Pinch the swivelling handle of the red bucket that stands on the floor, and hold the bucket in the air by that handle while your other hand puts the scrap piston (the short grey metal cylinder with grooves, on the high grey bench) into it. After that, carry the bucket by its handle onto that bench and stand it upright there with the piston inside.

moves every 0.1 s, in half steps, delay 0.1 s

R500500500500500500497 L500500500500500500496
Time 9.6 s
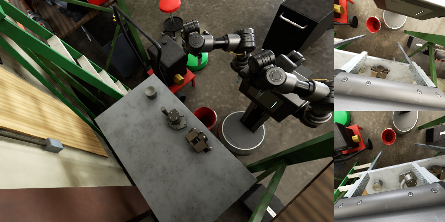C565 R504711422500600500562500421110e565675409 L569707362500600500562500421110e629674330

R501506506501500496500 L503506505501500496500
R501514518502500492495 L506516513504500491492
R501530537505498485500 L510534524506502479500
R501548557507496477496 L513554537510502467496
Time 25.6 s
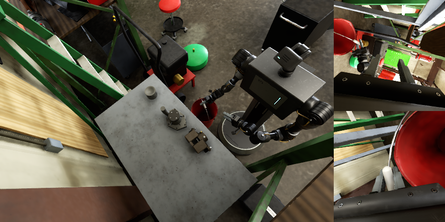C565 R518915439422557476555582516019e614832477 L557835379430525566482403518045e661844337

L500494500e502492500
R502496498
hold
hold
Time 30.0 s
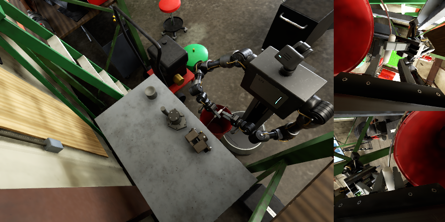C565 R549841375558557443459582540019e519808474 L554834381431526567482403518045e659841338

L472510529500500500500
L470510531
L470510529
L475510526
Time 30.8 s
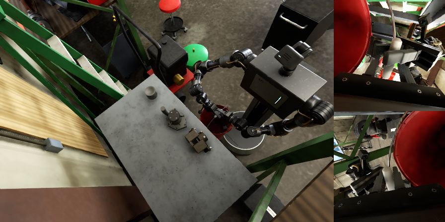C565 R549841375559557443459582540019e519808474 L544838391431526567481403518045e652840346

hold
L500500500500500500460
L500500500500500500460
L500498500500500500460
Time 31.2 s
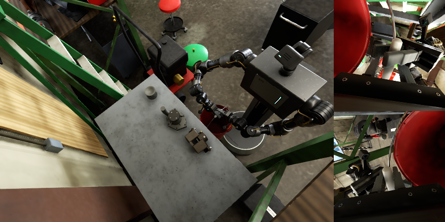C565 R549841375559557443459582540019e519808474 L544838391431526567482403518039e651840346

L502498500500500500460
hold
hold
hold
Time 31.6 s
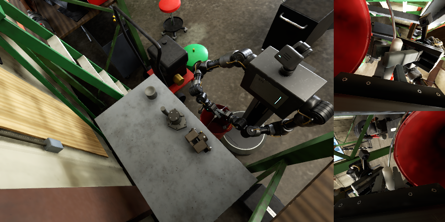C565 R549841375559557443459582540019e519808474 L544838391431526567481403518019e651840346

hold
hold
hold
hold
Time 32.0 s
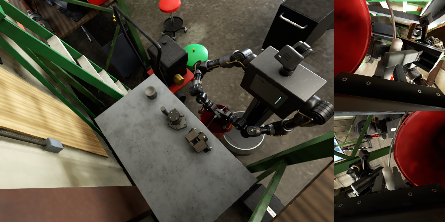C565 R549841375559557443459582540019e519808474 L544838391431526567482403518019e651840346

hold
L502496500
hold
hold
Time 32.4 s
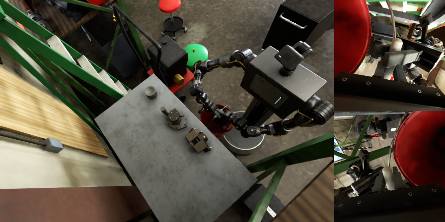C565 R549841375559557443459582540019e519808474 L544838391431526567481403518019e651840346

hold
R500502500500500500526
hold
hold
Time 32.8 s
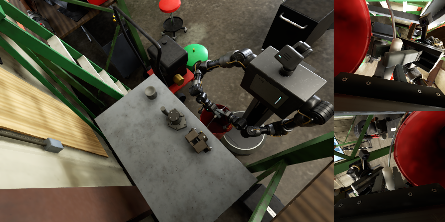C565 R549841375559557443460582540019e519808474 L544838391431526567481403518019e651840346

hold
hold
hold
R500496502
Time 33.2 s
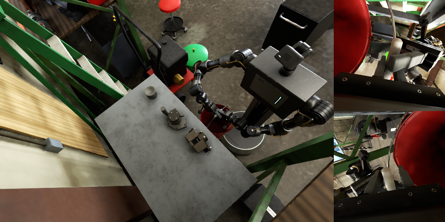C565 R549841375559557443459582540045e519808474 L544838391431526568481403517019e651840346

R495492507
R485484515
R475476524e477458526
R467466532e472444537
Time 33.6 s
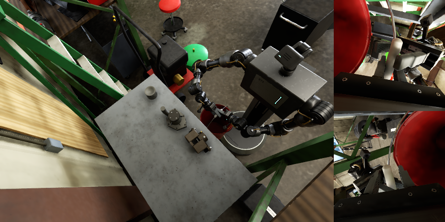C565 R546838378559557443459582540045e517803477 L544838391431526567481403517019e651840346

R461456541498500500500
R458442549494500499503
R459430553488502498500
R461418556483502495510
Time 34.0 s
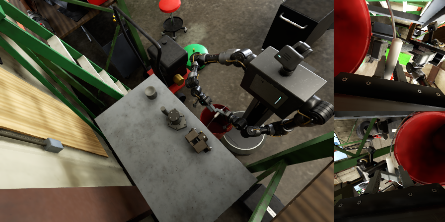C565 R538828387559555441460583538048e514794485 L544838391431526568481403517019e651840346

R460406558479500494500
R454398556477500492508
R447392553477500492500
R440394545475500491509
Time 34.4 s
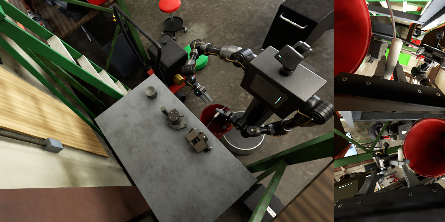C565 R527805400560542432464590524063e517772504 L544838391431526568481403518019e651840346

R433396540475500491500
R422402536474502489508
R412408532472504486500
R405414528472506486508
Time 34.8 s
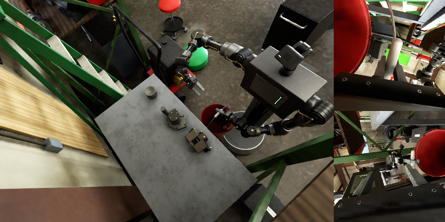C565 R514787407562527426470595509080e518761509 L544838391431526567481403518019e651840346

R400420521474510487500
R399426515476512489507
R402436510478512490500
R409446505481512492507
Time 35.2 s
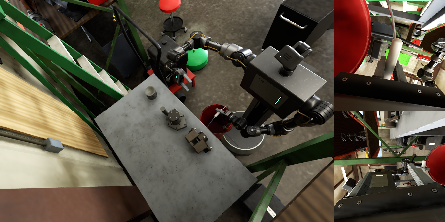C565 R493771412558508419477597494095e515760506 L544838391431526567481403518019e651840346

R414454500486512497500
R422462495492512500506
R427468490496512501500
R429472488499514504500
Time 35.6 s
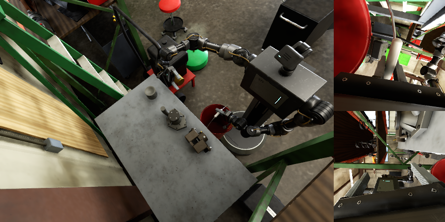C565 R476762413551500414478597487108e509757499 L544838391431526567481403517019e651840346

R432474485505514507500
R434476485508514510500
R438478484512516512500
R436480482519518516500
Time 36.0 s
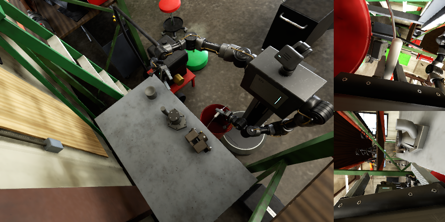C565 R462756410542505410472596492108e503748492 L544838391431526567481403517019e651840346

R435484479524520521500
R432484481534522527500
R432490483541524530500
R433496489549526532500 L502498498
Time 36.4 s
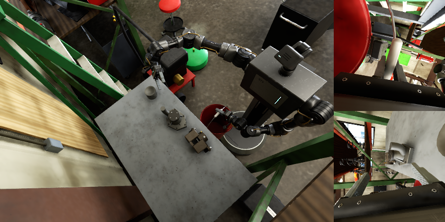C565 R446753407524533409456587520108e500730483 L544838391431526567481403517019e651840346

R434508495556528535500
R440520503560530536500
R449530511563528535500
R456540518565528531500
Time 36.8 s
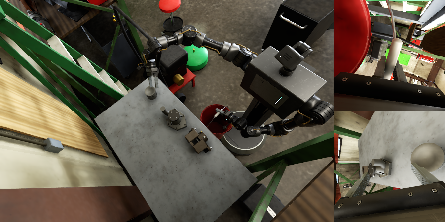C565 R435756407498566425447563556108e500719477 L544838391431525568481403517019e651840346

R463548525566526527500
R472550529563524524500
R480546529557522521500
R489536524546518515500
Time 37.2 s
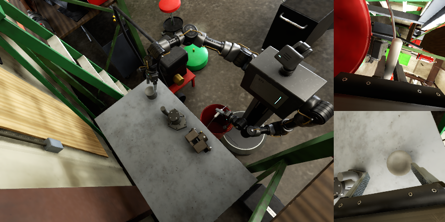C565 R427765413473589463452521585108e500711469 L544838391431526567481403517019e651840346

R495524517533512510500
R498514510519506506500
R501506504
hold
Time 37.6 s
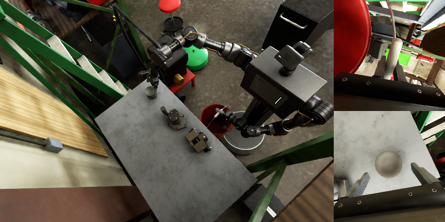C565 R426770416466592484458501591108e500708463 L544838391431526567481403517019e651840346

hold
hold
hold
hold
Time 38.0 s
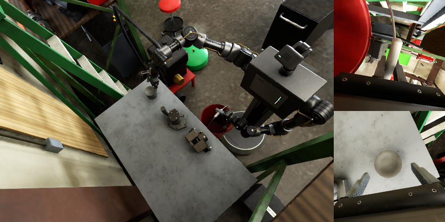C565 R426770416466593484458500591108e500708463 L544838391431526567481403518019e651840346

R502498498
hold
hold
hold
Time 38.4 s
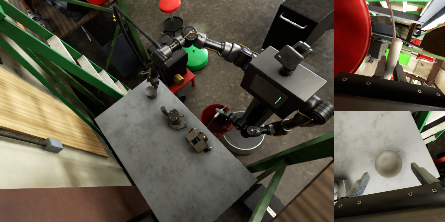C565 R426770416466593484458500591108e500708463 L544838391431526567481403518019e651840346

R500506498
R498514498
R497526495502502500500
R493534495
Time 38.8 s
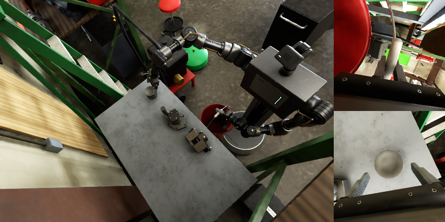C565 R426772416466593484458500591108e499709463 L544838391431526567481403518019e651840346

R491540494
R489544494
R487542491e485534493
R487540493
